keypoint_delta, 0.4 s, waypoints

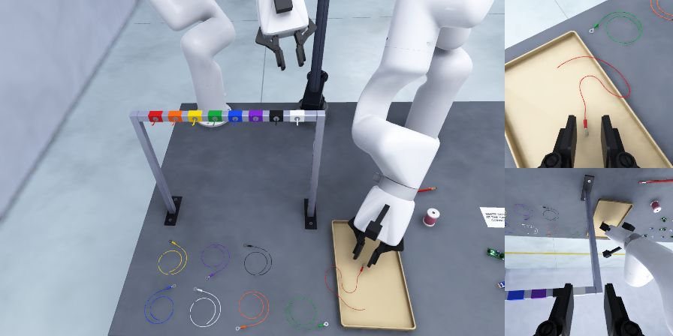R 55 419 689, 16 72 -67, 99 -9 15, 32. L 211 738 391, -36 79 -50, -81 0 59, 25. Camera 796, -5 75 66, 100 6 0

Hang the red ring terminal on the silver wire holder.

R500500500 L490525488516502490503502505
